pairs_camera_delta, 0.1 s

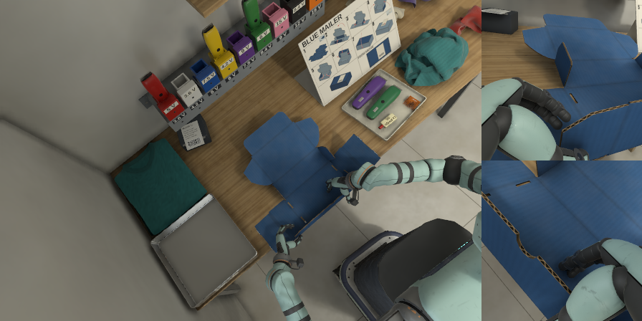R 361 128 1225, 22 63 74, -70 -43 57, 73, tips 13 -3 105, 18 83 106, 4 82 104. L 198 258 1202, 73 -30 62, 61 70 -38, 34, tips 13 -17 105, 17 -62 105, 4 -64 105. Base. Camera 1268, -19 -34 -92

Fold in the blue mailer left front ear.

R: position x=+3 y=+4 z=+7 rotation rx=-1.3 ry=+1.2 rz=-0.3 grip=-3 thumb thumb_x=+0 thumb_y=+2 thumb_z=+0 index index_x=+0 index_y=+0 index_z=+0 middle middle_x=-1 middle_y=-3 middle_z=+2 | L: position x=-12 y=-25 z=+11 rotation rx=-0.2 ry=+0.1 rz=+0.0 grip=-12 thumb thumb_x=-1 thumb_y=-5 thumb_z=-1 index index_x=+0 index_y=+4 index_z=+0 middle middle_x=+0 middle_y=+4 middle_z=-1 | base forward=+0 left=+0 turn_left=+0.0
